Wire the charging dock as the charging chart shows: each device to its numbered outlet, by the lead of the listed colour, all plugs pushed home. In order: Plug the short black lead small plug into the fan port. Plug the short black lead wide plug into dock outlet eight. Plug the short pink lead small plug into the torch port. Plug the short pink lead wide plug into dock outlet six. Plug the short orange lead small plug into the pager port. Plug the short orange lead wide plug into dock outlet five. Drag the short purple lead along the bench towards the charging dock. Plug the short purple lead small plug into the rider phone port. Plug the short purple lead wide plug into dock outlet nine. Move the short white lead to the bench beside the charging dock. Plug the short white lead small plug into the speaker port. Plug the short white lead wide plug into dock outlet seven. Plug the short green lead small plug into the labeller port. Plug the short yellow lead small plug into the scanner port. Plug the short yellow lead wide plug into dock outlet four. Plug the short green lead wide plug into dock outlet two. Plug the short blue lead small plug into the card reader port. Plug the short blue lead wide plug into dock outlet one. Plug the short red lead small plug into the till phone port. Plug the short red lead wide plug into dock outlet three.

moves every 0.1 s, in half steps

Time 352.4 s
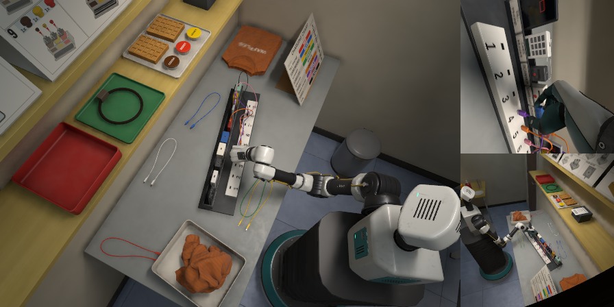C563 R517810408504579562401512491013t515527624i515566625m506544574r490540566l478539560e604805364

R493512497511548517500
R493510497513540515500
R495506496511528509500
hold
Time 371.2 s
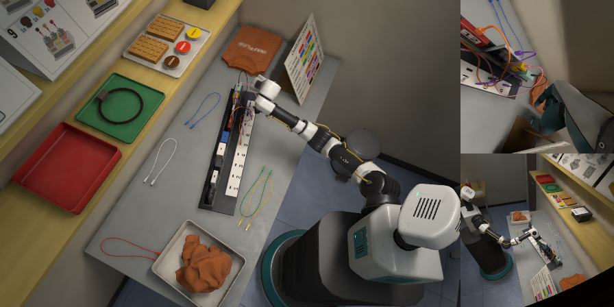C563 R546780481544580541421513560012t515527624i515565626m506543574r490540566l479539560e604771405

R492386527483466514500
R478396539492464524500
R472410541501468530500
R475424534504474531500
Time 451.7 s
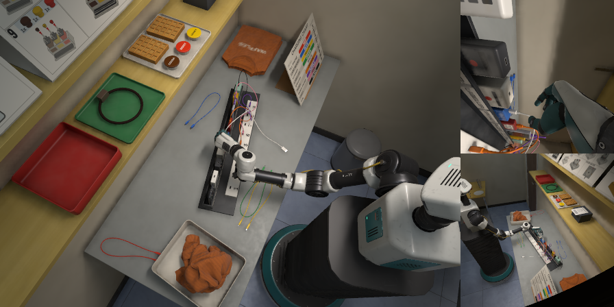C563 R500796426507551586403482518013t515527624i515567625m507543574r490540566l479539560e596781360

R501418479
R501448490501502501500
hold
hold
hold
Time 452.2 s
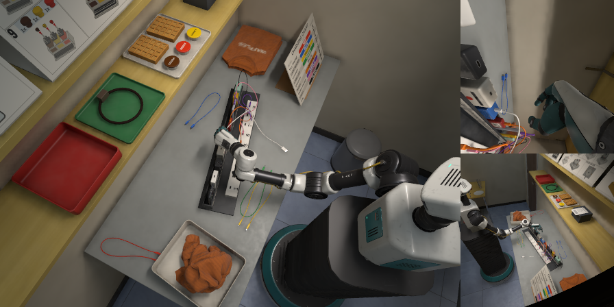C563 R500788424507551586404481519014t515527624i515567625m507543574r490540566l479539560e594781358

Rt500499501i500501501
Rt500491502i499511502
Rt500477502i499525501
Rt500467499i500533498
Rt500469497i501527496
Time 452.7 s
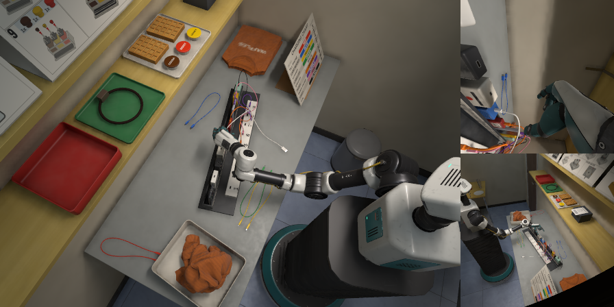C563 R500788424507551586404481519054t515501626i515596626m507543574r490540566l479539560e594781358

Ri501515497
hold
hold
hold
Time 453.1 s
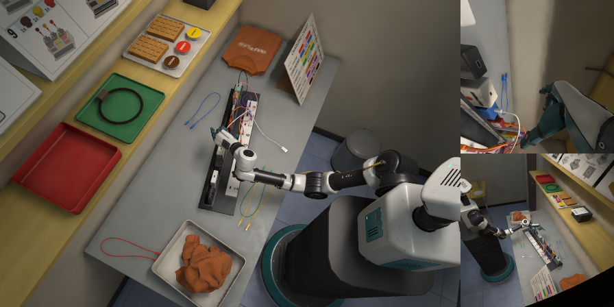C563 R500788424507551586404481519072t515488623i515606624m507543574r490540566l479539560e594781358

R514492491485506505500t500512502i500489502
R525490485465512508500
R539488476446512507500t500514501i500487501
R546490472439508503500t500509496i500489493
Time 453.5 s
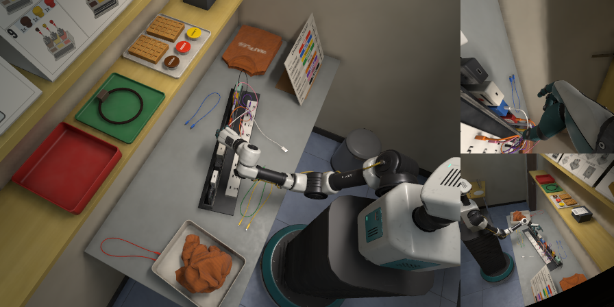C563 R505788421510571569406483530051t515501625i515592626m507543574r490540566l479539560e594781357

R556490467435500496500t500509491i500489489
R558492464437490488500t500511484i500488483
R562492460441476481500t501510485i501490487
R564492458447464475500t501512490i501490493
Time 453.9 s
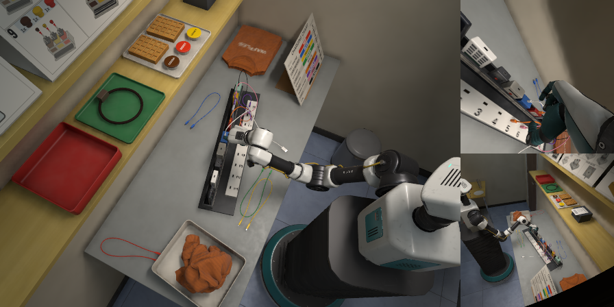C563 R517788412512593536403503524030t516515609i516576608m507543574r490540566l479539560e598781366

R565492457454456473500t501512495i501491498
R565494457460450473500i501495500
R567496456462448473500t500502499i500496500
R565496454465446473500t500499500i500498500
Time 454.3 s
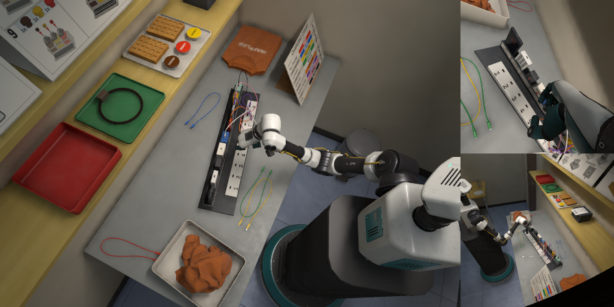C563 R530788403520597516404523486017t517524606i517569608m507543574r490540566l479539560e605778382

R569496453464446474500
R571498451462448476500
R571498451458454477500t500502499i500496499m500500499r500500499l500500499
R571498451455456477500t500503500i500500501m499500500r499500500l500500499
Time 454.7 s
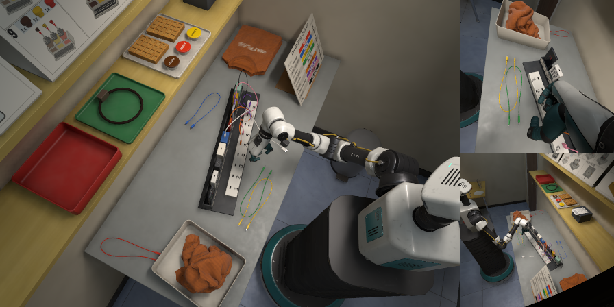C563 R544788393533594501420529448016t517524606i517566607m507543574r490540566l479539559e615772396

R564496456458466480500t501504499i501496499m500500499r500500499
R553498462464474483500t501501501i500502501m500500501r500500501l500500501
R530498476477488489500
R512498490489496495500t500499501
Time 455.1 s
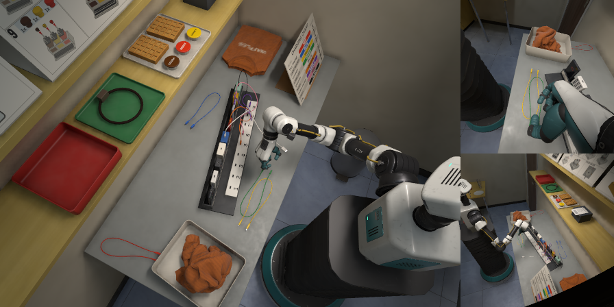C563 R553787386542590489432523430015t518526606i517567608m506543574r490540566l479539560e621767404

hold
hold
hold
hold
R499498499
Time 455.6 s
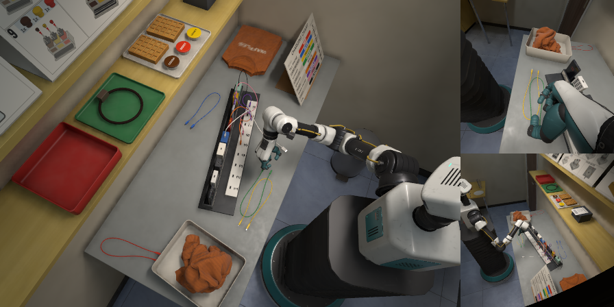C563 R553787386543590488432523431015t517526607i517568608m506543574r490540567l479539560e621767404

R499500499
hold
hold
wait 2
B499496500
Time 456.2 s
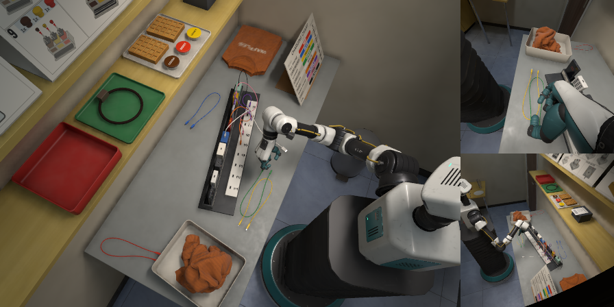C563 R553788386543590488432523431015t517526607i517568608m506543574r490540567l479539560e621767404

B497490500
R500498500 B495483500
B493476500
B491469500
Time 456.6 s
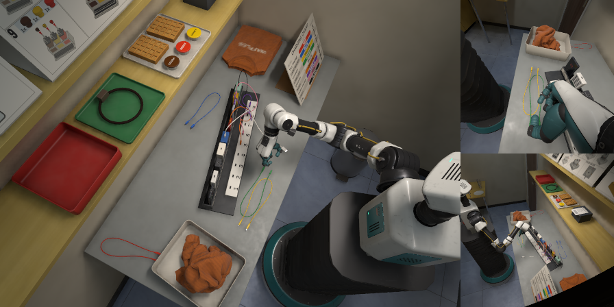C563 R555788392543589488432523431015t517526607i517568608m506543574r490540567l479539560e624767410

B489464500
B488461500
B487459500
B487458501
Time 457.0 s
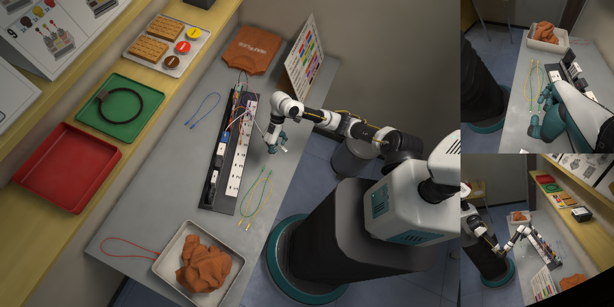C563 R563788407543589488432523431015t517526607i517568608m506543574r490540567l479539560e631767424

B487457501
B488459500
B489462500
B490467500
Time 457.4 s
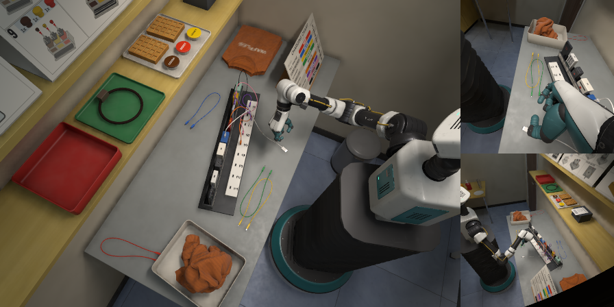C563 R570788423543590488432523430015t517526607i517568608m506543574r490540567l479539560e638767440

B492472500
B494479500
B496486500
hold
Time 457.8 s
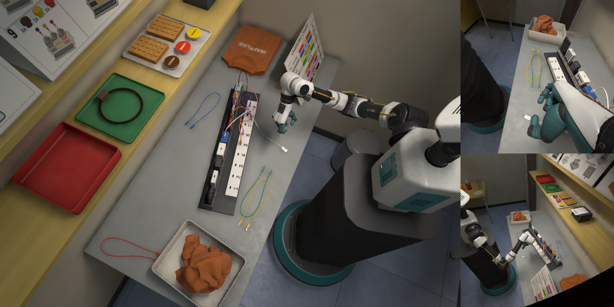C563 R574788431543590488432523430015t517526607i517568608m506543574r490540567l479539560e642768448

hold
hold
hold
hold
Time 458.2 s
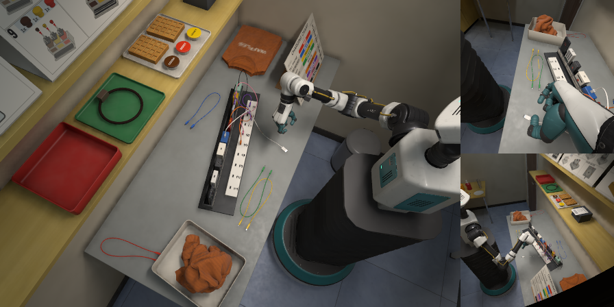C563 R574788431543590488432523431015t517526607i517568608m506543574r490540567l479539560e642767448

hold
hold
hold
hold
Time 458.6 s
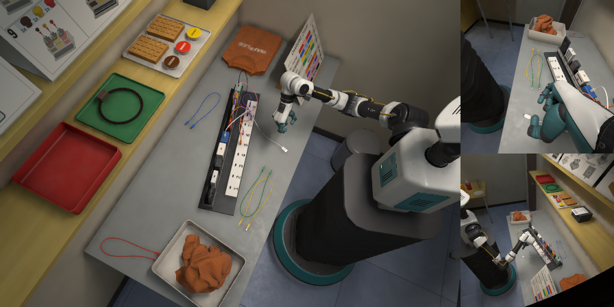C563 R574788432543589488432523431015t517526607i517568608m506543574r490540567l479539560e642767449

R501532499493500502500
R501570501484500502500
R504604504479502505500
R504612504478504509500
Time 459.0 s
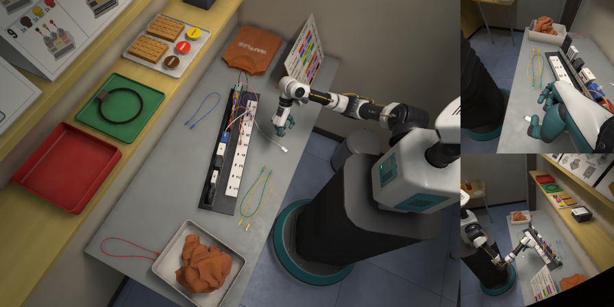C563 R574800432542589480431516429015t517526607i517568608m506543574r490540567l479539560e645770447

R506612503482506510500
R504604501486506512500
R504584501492506512500
R504564501495506511500
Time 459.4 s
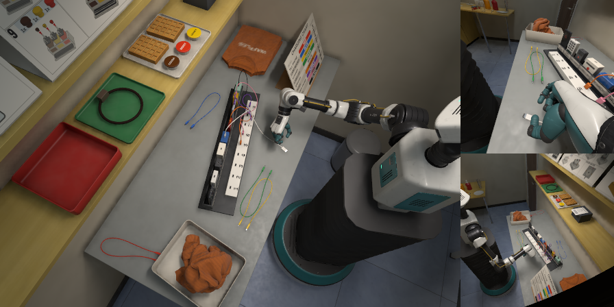C563 R575820432534588469428503431015t517526607i517568608m506543574r490540567l479539560e650774442

R503536500
R501510499
hold
hold
R500496497500502500500
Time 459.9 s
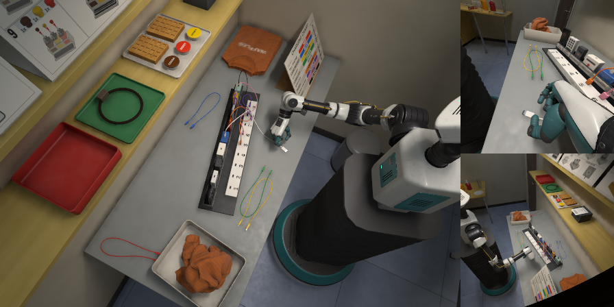C563 R575825432531589467427500432015t517526607i517568608m506543574r490540567l479539560e651775441

hold
hold
R504518493500498500500
R504538487500496500500
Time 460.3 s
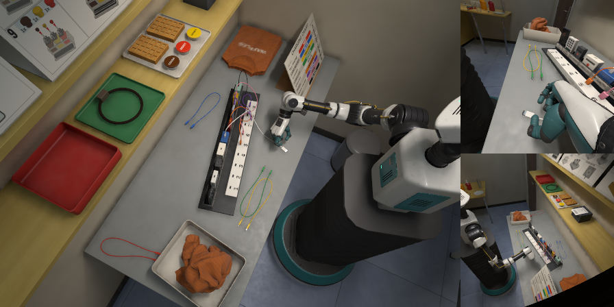C563 R575826432531589467427500432015t517526607i517568608m506543574r490540567l479539560e651776441

R505550483500494500500
R504544487
R503540491
R501530496
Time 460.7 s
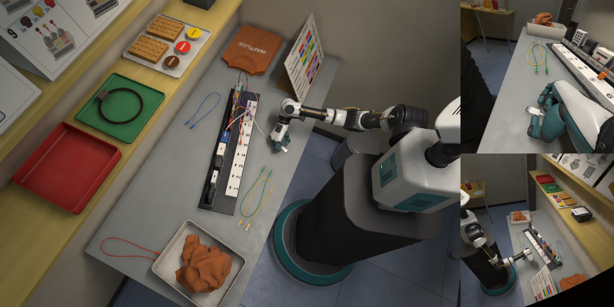C563 R576836430532589467428500430015t517526607i517568608m506543574r490540567l479539560e649779435

R500514497
hold
R500498497
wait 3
R501498499
R501500499
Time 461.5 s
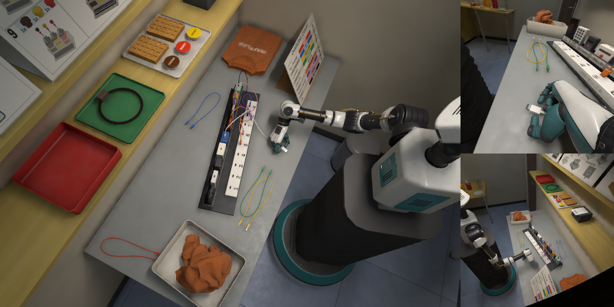C563 R576839429532589468428500430015t517526607i517568608m506543574r490540567l479539560e648780434

hold
R500500497
hold
Ri499500500
hold
Ri499501500
Rt499501500
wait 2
Rt500505500i501495500
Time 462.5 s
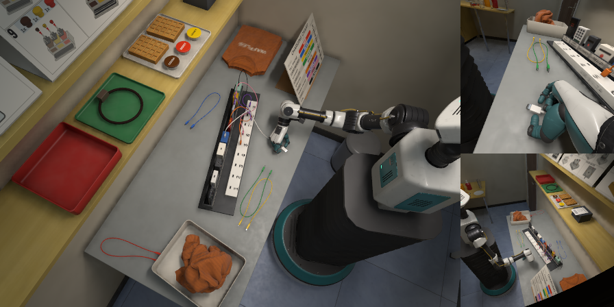C563 R576839429532589468428500430015t517526606i517568608m506543574r490540567l479539560e648780434

hold
hold
Ri500495500
R500500497i500495500
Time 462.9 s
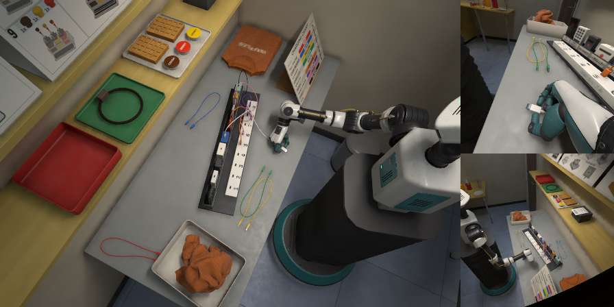C563 R576839429532589468428500430007t518531606i518562608m506543574r490540567l479539560e648780434

Rt499497500i500495500
Ri500495500
Rt500501500i500499500r500500499l500500499
Rt500505499i500499499m500500498r500500497l500500498
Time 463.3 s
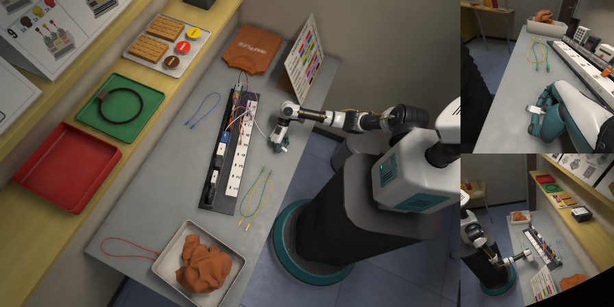C563 R576839429532589468428500430007t518529606i518558608m506543574r490540566l478539560e648780434

Rt500507498i500499498m500500497l501500497
Rt500506498i501496498m500500497r500500497
Rm500500497r500500497l501501497
Rm500500497r500500497
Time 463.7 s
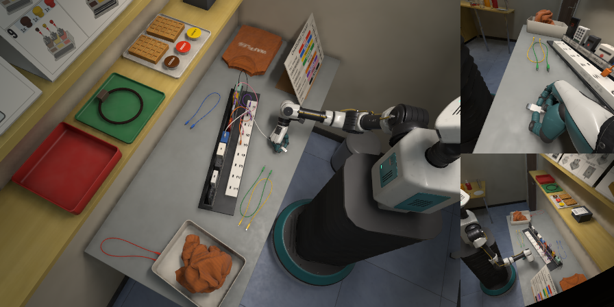C563 R576839429532589468428500430004t518532606i519559607m507543570r490540562l479540556e648780434

Rm500500497r500500497l500500498
Rm500500497r500500497l500500498
hold
Rm500500497r500501497l500501498
hold
Rm500500497l500501498
hold
Rm500501498r499501499
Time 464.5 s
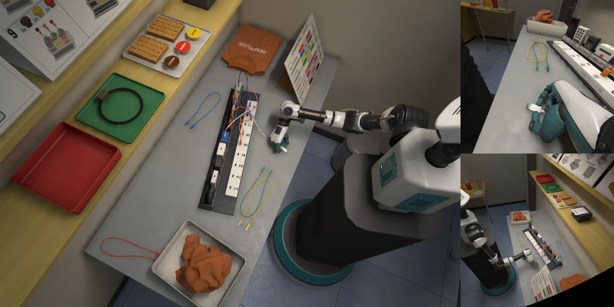C563 R576839429532589468428500430004t518533606i519559607m507543564r490541557l478541552e648780434

hold
hold
R500490497m500501499r500502499l500501499
R501484499
R501478499t500502498
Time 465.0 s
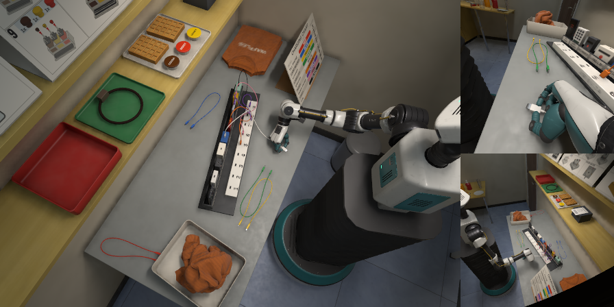C563 R576837430532589468428500430005t518533606i519559608m507545562r490543556l478542551e648780435

R501478499t500501499i500497499m500500502r500500501l501499501
R500476497m500499503r500499502l501499502
R500478497m500499504r500499503l501499503
R500484497m500499503r500499503
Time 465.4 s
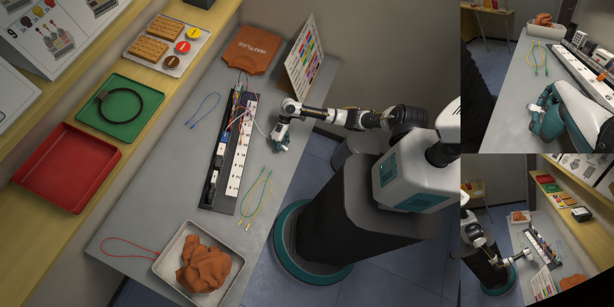C563 R576834429532589468428500430005t518532606i518560608m507544566r490542558l479541553e650779436

R501492499499498501500
hold
R501498499500500500500
hold
R500498497
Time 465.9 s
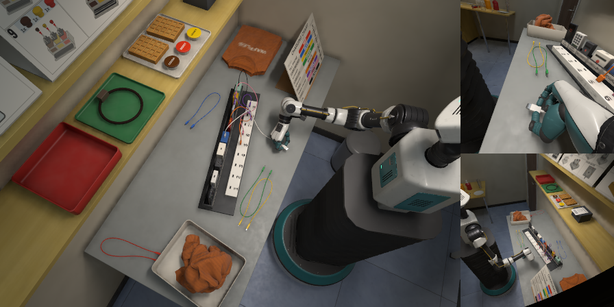C563 R576833429532589467429500430004t518532606i518560608m507544567r490542560l479541554e650778437

hold
R497484500499492507500t500502498i501496498
R494456503495476520500i501495498m500501499r500500499l500500499
R490434510494462533500t500503498m500501498r500501498
R484424517496456543500l500500498
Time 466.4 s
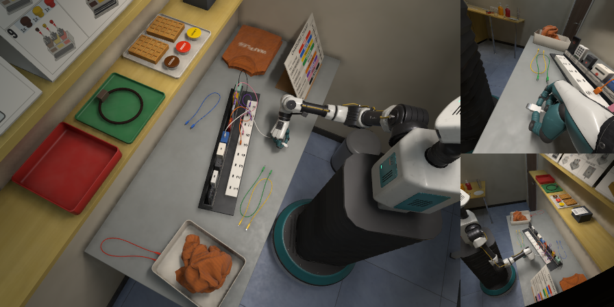C563 R575827430525592469440490421005t518533606i518559608m507544566r490542559l478541553e649776440

R475426526499456548500t500504498i501494498m500500498r500501498
R469432536503462552500i501493497m500500498l500501498
R459442546507468556500t500506497r500500498
R454450555512472560500t500507496i501492496
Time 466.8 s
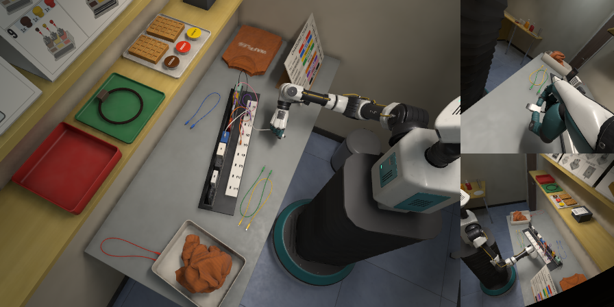C563 R568814438499597475470476408005t518532607i518559608m507545564r490543557l478542551e647769448

R445458558515478560500t500508496i502491496
R441466557516484562500t500507496i502492496
R435478551515490563500t500504498i501495498m500501499r499501499
R429486549516494565500t499503498i500496498r499501500
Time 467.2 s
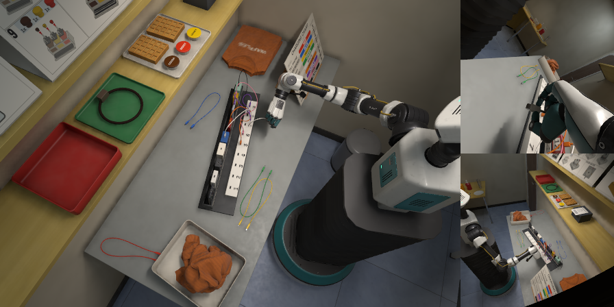C563 R555807450461590482492477403005t518533607i519559608m507545563r490543556l478542551e645764452

R423496543517500566500
R419500533519504565500t500504497i501495497
R419504525520508563500t500505497i501494497
R423504518520510557500i501493497
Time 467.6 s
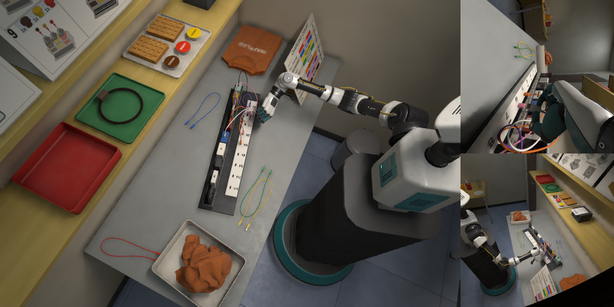C563 R538807458426567493498487401005t518533606i518559608m507546562r489543556l478542551e641765450

R432504510518512548500t500507496i501492496
R445502506517512538500i502491496
R462500503512508525500t501508496i502491495
R483498500506504514500
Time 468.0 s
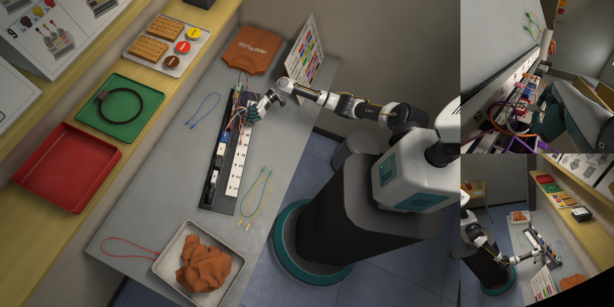C563 R525807461411545504494497400005t518533606i519559608m507546562r489543556l478542551e637768446

Rt500505497i501493497
Rt499503498i500496498
hold
Rm500499501
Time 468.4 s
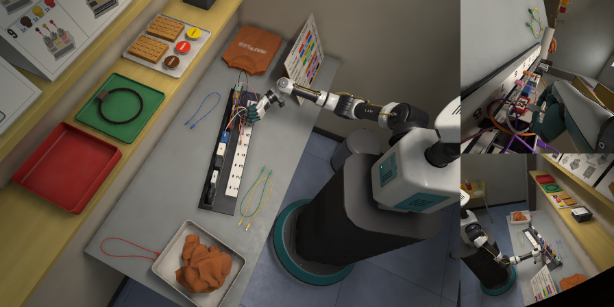C563 R525807461410543505493497400005t518533606i518559608m507546562r489543556l478542551e637768446

hold
hold
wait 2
R501494496
hold
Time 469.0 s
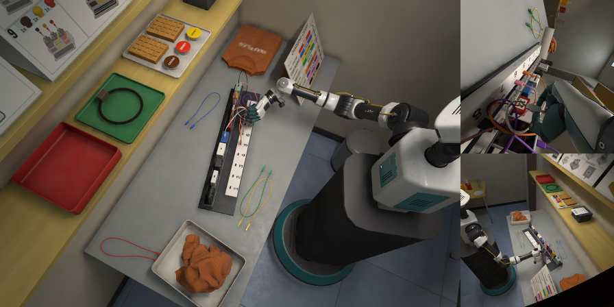C563 R525807461410543505493497400005t518533606i518559608m507545563r489543556l478542551e637768446

hold
hold
R504510490501506501500
R502524483502510504500
R504534481502510504500t501503498i501495498
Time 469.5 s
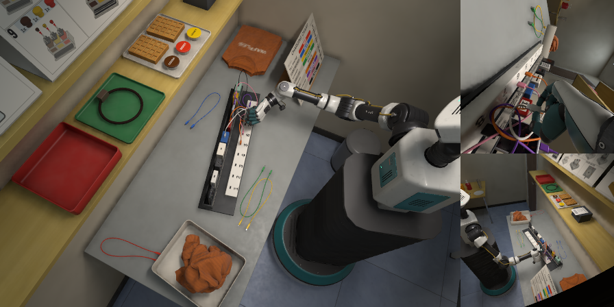C563 R525810459410542509489498401005t518533606i518559608m507545563r489543556l478542551e639770445

R501534487502506504500
R503536494501504501500l501500501
R501534499
R503530506
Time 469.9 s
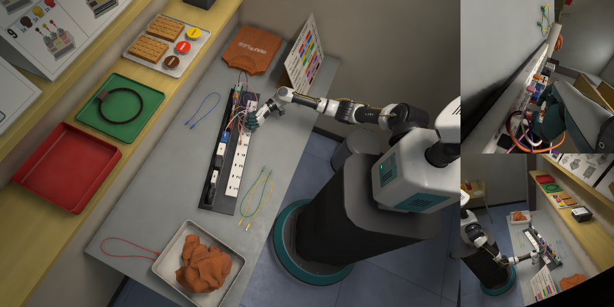C563 R525818459409541511487498401005t519533606i518559608m507545563r489543556l478542551e638772442

R505520513
hold
R502500504
R501496499
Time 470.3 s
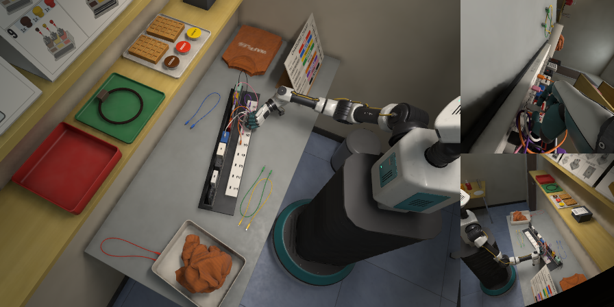C563 R526820461409541511487498401005t519533606i518559608m507545563r489543556l478542552e636772442

hold
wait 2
R501500499
R501504499
R501504499
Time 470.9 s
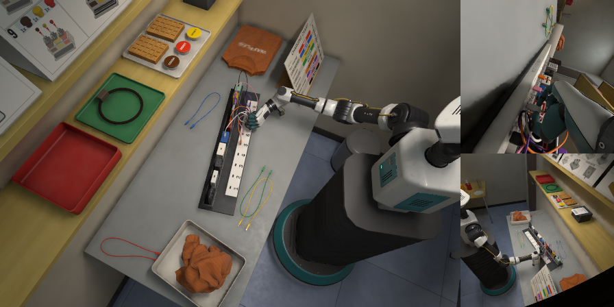C563 R526821461410541511487498401005t519533606i518559608m507545563r489543556l478542552e636772442

R500502497
R500500497
R497500497
R500500497
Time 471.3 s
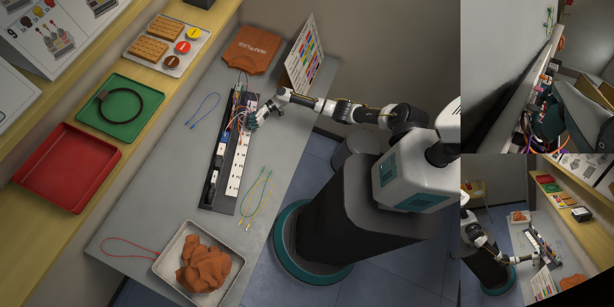C563 R525822461409541511487498401005t518533606i518559608m507545563r489543556l478542552e635771442

R500502497
R503504497
R503504497
Rt500505497i501493497
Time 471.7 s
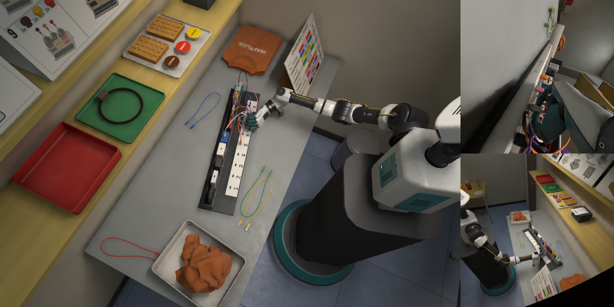C563 R525822461409541511487498401005t518533606i518559608m507545563r489543556l478542552e634771441

Rt500506497i501492497l500500499
Rt500507496i501491496m500500499
Rt501508496
Rt501509496i502489495
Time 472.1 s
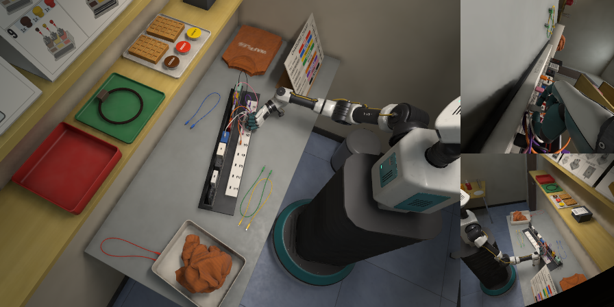C563 R525822461409541511487498401004t517533606i518559608m507545563r489543556l478542551e634771441

Rt501510495
hold
Ri502489494
R500502497501500499500
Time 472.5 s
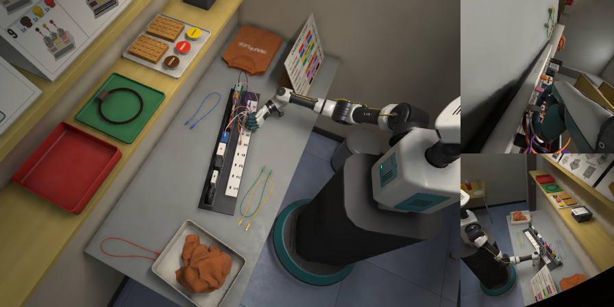C563 R525822461409541511487498401004t517533606i518559608m507545562r489543556l478542551e634771441

R500504497501506499500
R500504497500518500500
R503506497497516500500
R503506500497498500500
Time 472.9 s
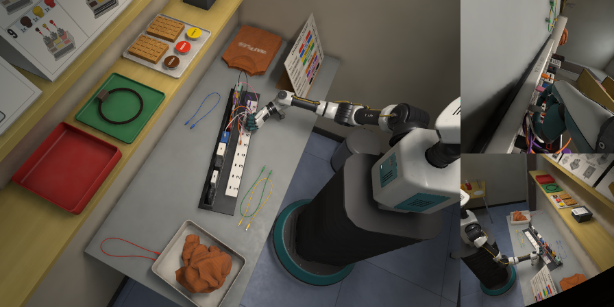C563 R525823460411541518479498402004t516533607i518559608m507545562r489543556l478542551e638773440

R503508503497480500500
R502506504497472500500
R501506501497484500500
R501508499497504500500
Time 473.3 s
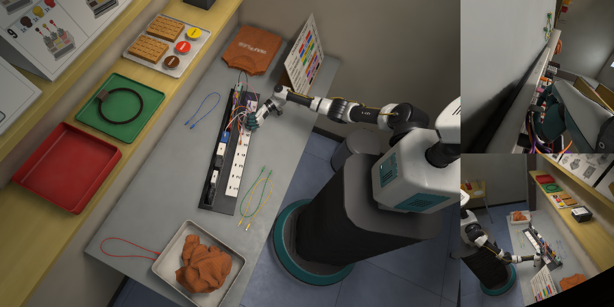C563 R525824461409541505492496400004t516533606i518559608m507545562r489543556l478542551e629769442

R503510497497516500500
R504510498496514499500
R504508498
hold
